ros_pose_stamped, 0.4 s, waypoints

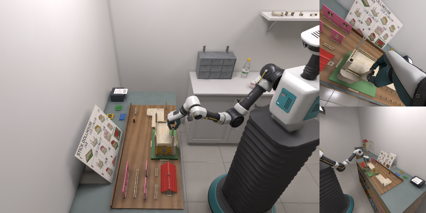R 574 -266 203, 1 -2 -100, 92 -40 1, 4, tips 16 32 125, 16 58 126, 7 45 65, -10 42 57, -22 41 52. Base. Camera 954 560 1119, -26 -73 -63, -94 33 0
pose: {position: {x: 0.5736, y: -0.2656, z: 0.2028}, orientation: {x: 0.836, y: 0.548, z: -0.002, w: 0.010}}
gripper: {position: 0.0043}
thumb: {thumb_x: 0.0155, thumb_y: 0.0323, thumb_z: 0.1246}
index: {index_x: 0.0159, index_y: 0.0584, index_z: 0.1261}
middle: {middle_x: 0.0068, middle_y: 0.0447, middle_z: 0.0647}
ring: {ring_x: -0.0101, ring_y: 0.0422, ring_z: 0.0570}
little: {little_x: -0.0215, little_y: 0.0412, little_z: 0.0523}
base: {forward: 0.0000, left: 0.0000, turn_left: 0.000}

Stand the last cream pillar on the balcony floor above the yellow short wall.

pose: {position: {x: 0.5741, y: -0.2661, z: 0.2043}, orientation: {x: 0.836, y: 0.548, z: -0.002, w: 0.010}}
gripper: {position: 0.0173}
thumb: {thumb_x: 0.0155, thumb_y: 0.0251, thumb_z: 0.1245}
index: {index_x: 0.0150, index_y: 0.0695, index_z: 0.1259}
middle: {middle_x: 0.0058, middle_y: 0.0454, middle_z: 0.0695}
ring: {ring_x: -0.0101, ring_y: 0.0413, ring_z: 0.0610}
little: {little_x: -0.0206, little_y: 0.0389, little_z: 0.0557}
base: {forward: -0.0001, left: 0.0000, turn_left: 0.000}
